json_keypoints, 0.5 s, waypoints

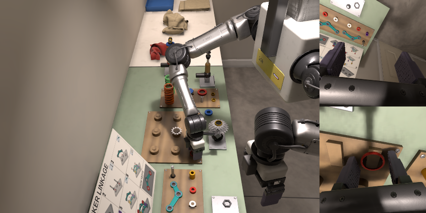R 389 27 22, 0 0 -100, -11 99 0, 54. L 371 498 433, 0 0 -100, 0 100 0, 94. Base. Camera 651 876 1040, -11 -76 -64, -98 19 -6
{"right": {"points": [389.5, 26.5, 142.1, 393.3, -10.0, 22.0, 385.4, 63.4, 22.2]}, "left": {"points": [371.0, 498.3, 553.0, 371.0, 555.4, 433.0, 371.0, 441.4, 433.0]}, "base": [0.0, 0.0, 0.000]}

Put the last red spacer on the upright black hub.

{"right": {"points": [389.4, 26.5, 142.2, 392.0, 1.4, 22.2, 386.5, 52.0, 22.3]}, "left": {"points": [371.1, 498.6, 553.2, 371.0, 555.7, 433.2, 371.0, 441.7, 433.2]}, "base": [0.0, -0.1, 0.000]}
